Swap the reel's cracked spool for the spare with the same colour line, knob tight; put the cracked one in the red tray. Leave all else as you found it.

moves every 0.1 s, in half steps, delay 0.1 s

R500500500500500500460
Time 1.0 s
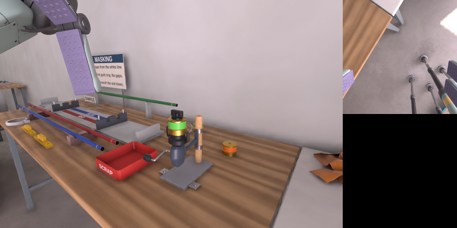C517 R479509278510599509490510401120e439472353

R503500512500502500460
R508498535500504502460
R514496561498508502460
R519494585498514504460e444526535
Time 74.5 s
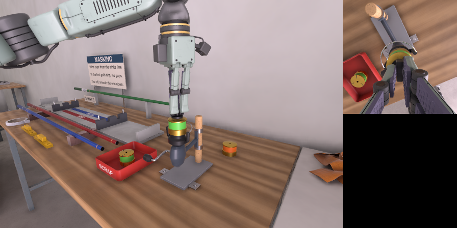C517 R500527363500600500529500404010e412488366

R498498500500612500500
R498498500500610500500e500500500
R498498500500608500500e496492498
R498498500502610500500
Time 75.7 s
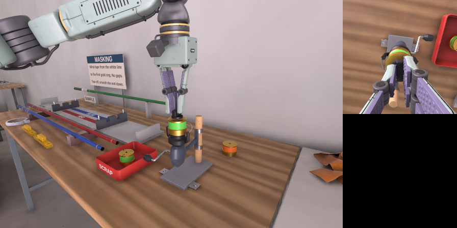C517 R500527363500600500421500561010e412489367

R500500500502612500500e502506502
R500500500500604500500
R500498500500562500500
hold
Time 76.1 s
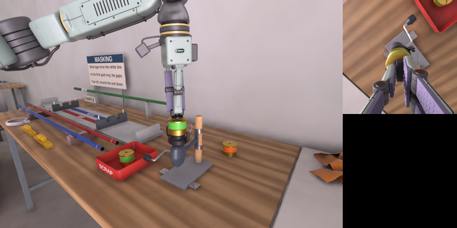C517 R500527363500600500488500599010e413490367

R500498500500504500500
hold
hold
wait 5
R500496500500494500528
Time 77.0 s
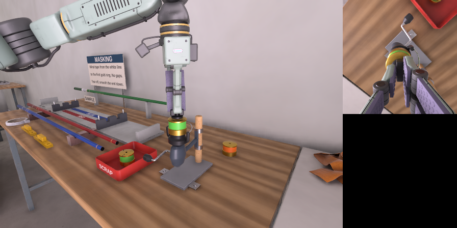C517 R500527363500600500490500600010e413490367

R500496500500484500500
R500498500500464500500
R500502500500442500500
R500502500500418500500
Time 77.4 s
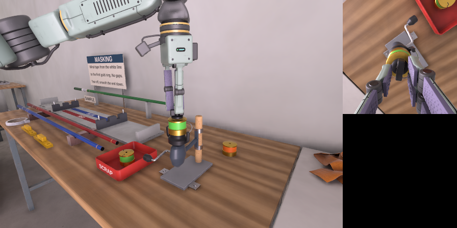C517 R500527363500600500470500595027e413489367

R500500500500398500500
R500500500500390500500
R500500500500388500500
R500500500500388500500
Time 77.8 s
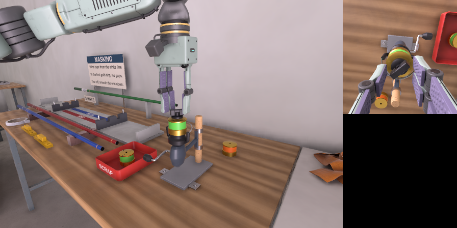C517 R500527363500600500412500548038e412485365

R500498500500388498500e493468488
R500498500498388498500e495478492
R500498500498386500500e498494498
R500502500500388500500
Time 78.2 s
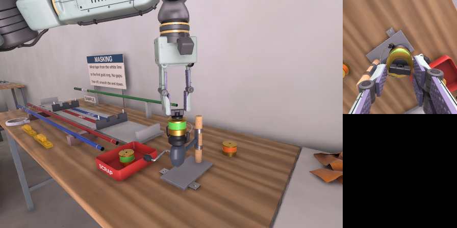C517 R500527363500600500406500465038e410479363

R500502500500386500500e500506502
R500498500500386500500
R500500502500386500500e502506502
R500500500500388500500
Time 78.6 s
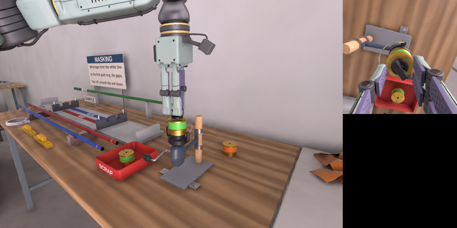C517 R500527363500600500476500403038e410479363

R500500500500390500500e500502500
R500498500500388500500e500504502
R500500500500388500500e498498500
R500500500500386500500e498502502
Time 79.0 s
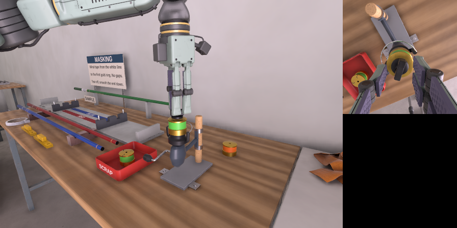C517 R500527363500600500557500418038e410478363

R500500500500386500500
R500502500500388500500e500502500
R500500500500386500500
R500500500500388498500e500506502
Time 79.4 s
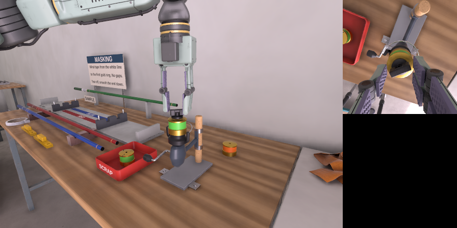C517 R500527363500600500600500491038e410478363

R500498500500388500500e498506502
R500502500498386500500e500504502
R500500500500390500500e500500500
R500500500500388500500
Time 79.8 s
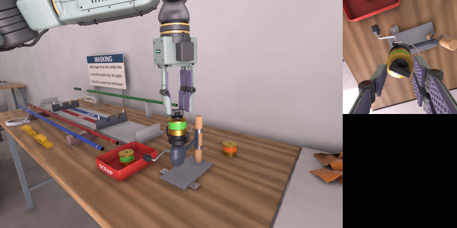C517 R500527363500600500579500561038e410479363

R500500500500394500500
R500498500500434500500
R500500500500480500500
hold
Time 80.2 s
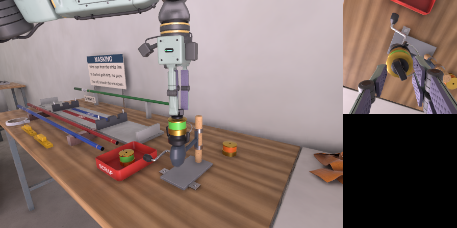C517 R500527363500600500530500595038e410475361

R500500500
R500498500500500500470
R500500500500502500500
R500500500500508500500
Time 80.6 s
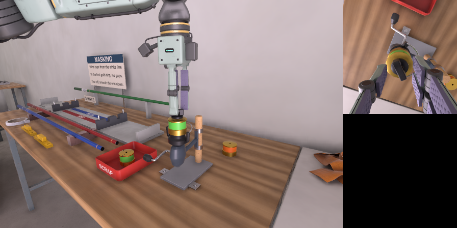C517 R500527363500600500530500595035e410475361

R500500500500514500500
R500500500500524500500
R498500498500544500500e501520510
R500500500500566500500
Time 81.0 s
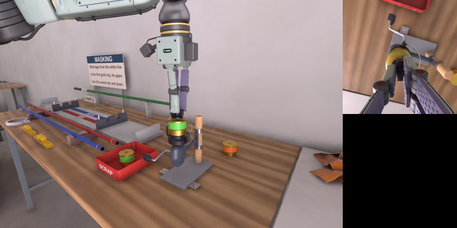C517 R500527363500600500549500587010e410477362

R500500500500588500500
R500500500500602500500
R500500500500608500500
R500500500500612500500
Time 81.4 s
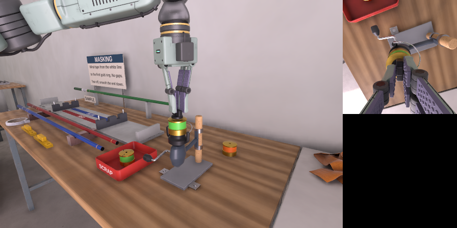C517 R500527363500600500591500541010e411481364

R500500500500612500500
R500500500500612500500e507534510
R500500500500612500500e504520506
R500500500500612500500e498494498
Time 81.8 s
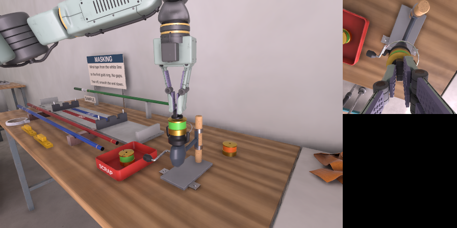C517 R500527363500600500586500449010e412488366

R498500500500608500500
R498500500500608500500e498500500
R500500500500612500500e498498500
R500500500500612500500
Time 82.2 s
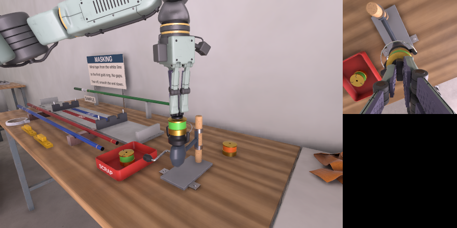C517 R500527363500600500520500402010e412487366

R500500500500612500500e498498500
R498500500500610500500e496492498
R498500500500610500500
R498500500500612500500e498494498
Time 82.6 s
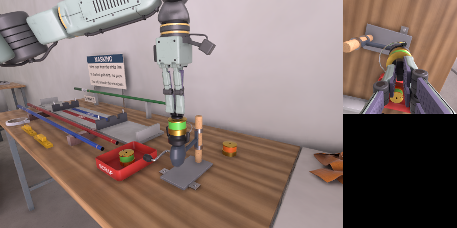C517 R500527363500600500448500414010e412487366

R500500500500610500500
R500500500502610500500
R500500500500612500500e500498500
R500500500500612500500e496490498
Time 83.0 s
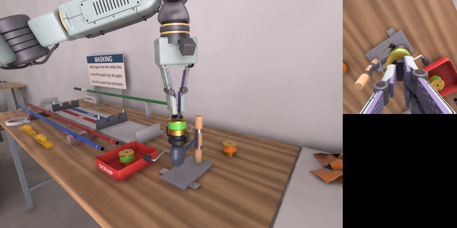C517 R500527363500600500400500492010e412488366

R498500500502612500500
R500500500502610500500e500496498
R500500500500612500500
R500500500500610500500e502510502
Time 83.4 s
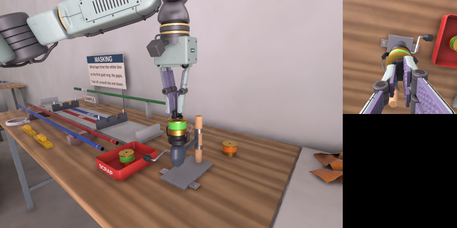C517 R500527363500600500421500561010e412488366

R500500500500612500500
R500500500502602500500
R500500500502566500500
R500500500500522500500
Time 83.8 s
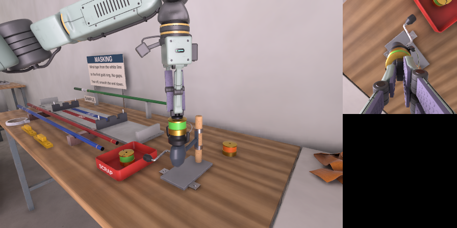C517 R500527363500600500489500599010e413491367

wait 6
R500502500
hold
hold
R500502500500494500528
R500502500500484500500
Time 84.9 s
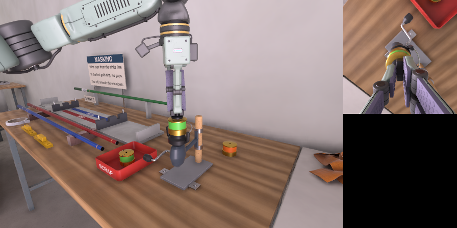C517 R500527363500600500490500600010e413491367

R500500500500466500500
R498498500500444500500
R498500500500418500500
R500500500500396500500
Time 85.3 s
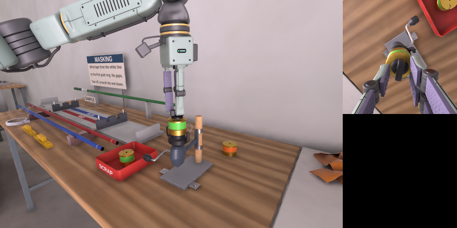C517 R500527363500600500457500590037e412489367

R502500500500390500500
R500500500498390500500
R500500500498388500500
R500500500500386500500
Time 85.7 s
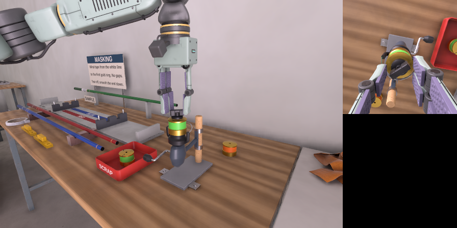C517 R500527363500600500404500528038e411484365

R500500500500388500500
R500500500500388500500
R500498502500388500500e496488496
R500500500500390498500e496496500
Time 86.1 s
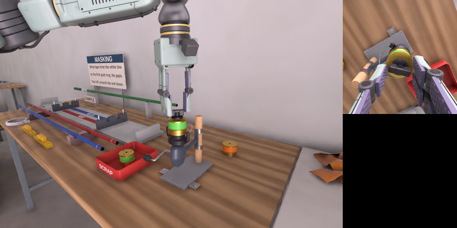C517 R500527363499600500416500446038e411479363

R500500500500388498500e498508504
R500500500500388500500
R500500500500386500500e502502500
R500500500500384500500e500504502
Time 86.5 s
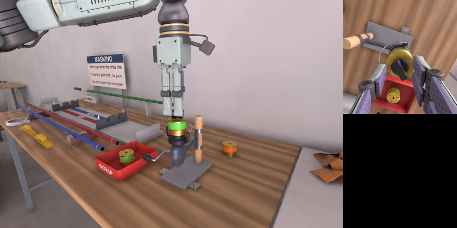C517 R500527363500600500474500403038e410478363

R500502500498388500500e500504502
R500500500498390500500e500500500
R500500500500390500500e498494498
R500500500500388500500e500500500
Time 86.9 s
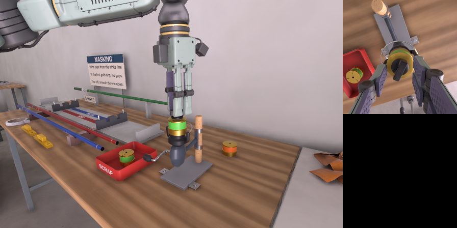C517 R500527363500600500557500418038e410479363

R500500500500388500500e500496498
R500500500500386500500e502506502
R500498500500386500500
R500500500500388500500e500502500
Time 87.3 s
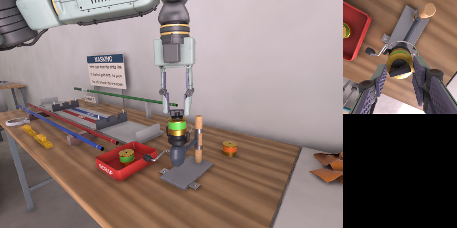C517 R500527363500600500599500490038e410479363

R498500500500388500500e500506502
R500502500498388500500
R500500500498388500500
R500498500500396500500
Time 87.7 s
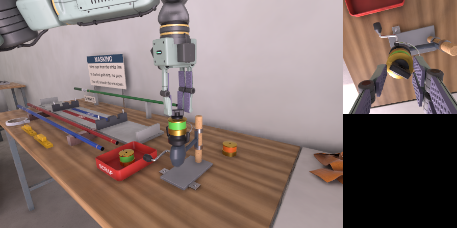C517 R500528363500600500573500569038e410478363

R500500500500434500500
R500500500500478500500
hold
hold
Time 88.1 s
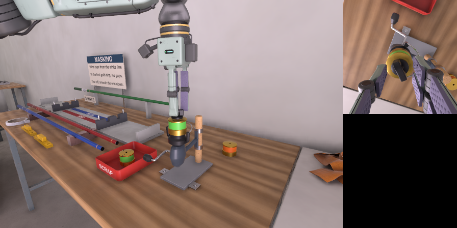C517 R500527363500600500530500595038e410473360

R500500500500504500470
R500500500500508500500
R500500500500514500500
R500500500500524500500
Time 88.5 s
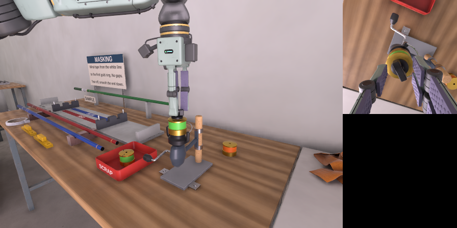C517 R500527363500600500533500594034e410473360

R500500500500544500500e501520510
R500500498500564500500
R500500500500588500500
R500500500500602500500
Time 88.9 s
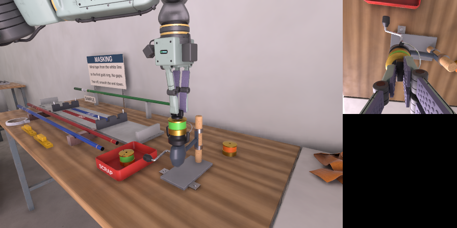C517 R500527363500600500562500579010e410477362

R500500500500608500500
R500500500500612500500
R500500500500610500500
R500500500500610500500
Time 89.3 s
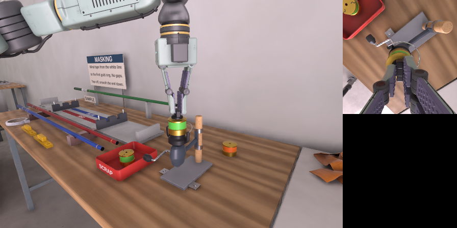C517 R500527363500600500600500499010e411484365

R498500500500610500500e505532510
R498500500500612500500e502514504
R498500500500612500500e498498500
R498500500500610500500
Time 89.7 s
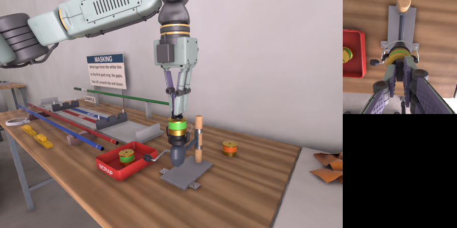C517 R500528363500600500574500433010e412488366

R498500500500608500500e500506502
R498500500500612500500e496494498
R498500500500610500500
R498500500500610500500e498498500
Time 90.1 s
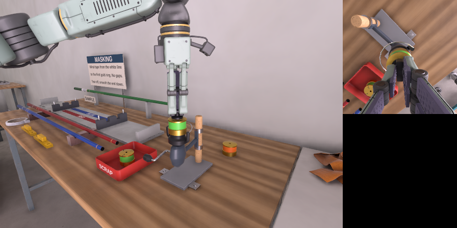C517 R500528363500600500498500400010e412488366

R498500500500610500500e496492498
R498500500502608500500
R498500500500612500500e498498500
R498500500500612500500e498492498
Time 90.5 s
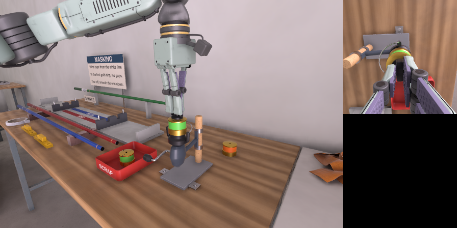C517 R500528363500600500418500442010e412488366

R498500500500610500500
R500500500500610500500e502502500
R500500500502612500500e500492498
R500500500502612500500
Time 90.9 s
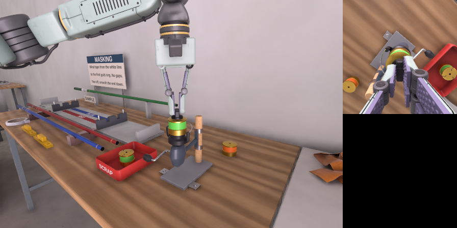C517 R500528363500600500401500512010e412488366

R500500500500612500500e500498500
R500500500500610500500e498492498
R500500500502610500500
R500500500500604500500
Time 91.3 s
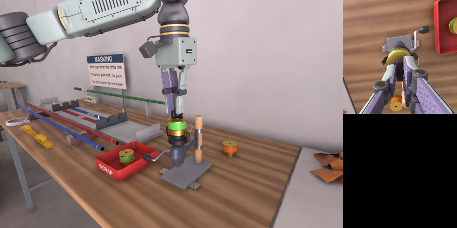C517 R500528363500600500443500582010e412487366

R500500500500564500500
R500500500500522500500
hold
hold
